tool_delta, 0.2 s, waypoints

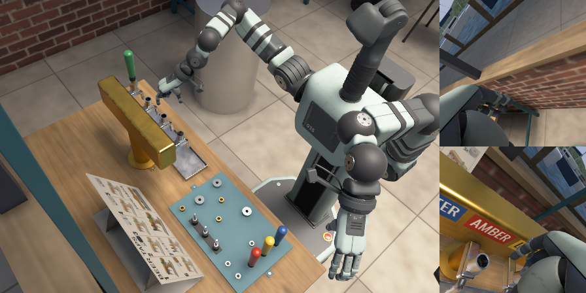R -114 944 857, 0 100 0, -98 0 -19, 45, tips 13 -1 106, 12 77 105, 5 37 63, -8 34 55. L 273 694 249, -1 100 -1, 8 1 100, 81, tips 13 10 103, 18 -89 104, 3 -89 105, -11 -90 102. Base. Camera 1237, 5 81 58, 100 -7 0

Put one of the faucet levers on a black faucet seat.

R545471504500500503491t500506499i500490500m500500500r500500500 L500499500500500500500 B500500500
